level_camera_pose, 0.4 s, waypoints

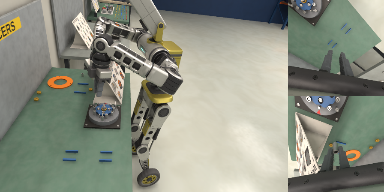R -230 586 1020, -21 94 28, -79 1 -62, 15. L -138 471 682, -10 99 -6, 52 0 -85, 20. Base. Camera 824, 7 56 82, 99 -12 0
R442646505479594528421501438015 L466618421490599494552500415020 B500500500

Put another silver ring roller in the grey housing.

R461674497477594525428500431000
